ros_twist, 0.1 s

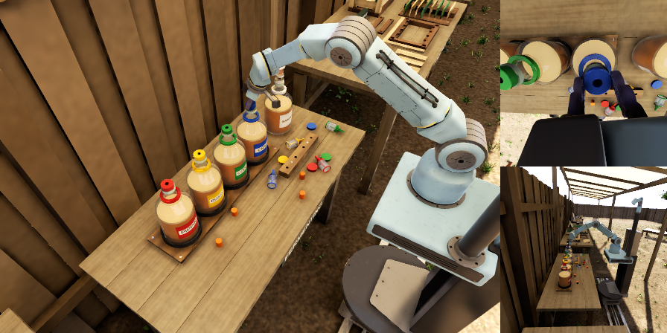R 726 24 285, 33 6 -94, 18 -98 0, 36. Base. Camera 149 845 1050, 39 -55 -74, -83 -55 -3

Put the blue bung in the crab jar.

twist: {linear: {x: 0.000, y: 0.001, z: -0.058}, angular: {x: 0.00, y: 0.00, z: 0.00}}
gripper: {position: 0.022}
cmd_vel: {linear: {x: 0.000, y: 0.000}, angular: {z: 0.00}}
